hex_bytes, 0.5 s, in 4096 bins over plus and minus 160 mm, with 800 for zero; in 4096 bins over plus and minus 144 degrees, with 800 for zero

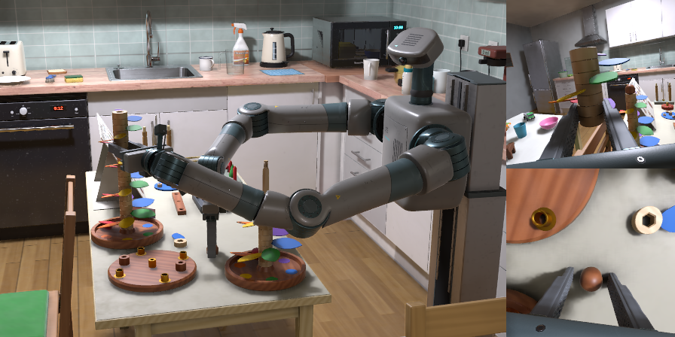R -124 852 2001, 0 100 0, -2 0 100, 58. L -353 488 1842, -61 -1 79, 79 0 61, 39. Base. Camera 868, 0 29 96, 100 0 0

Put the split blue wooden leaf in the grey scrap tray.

7638A351480080882B8CF800800800800800800CA0800800800
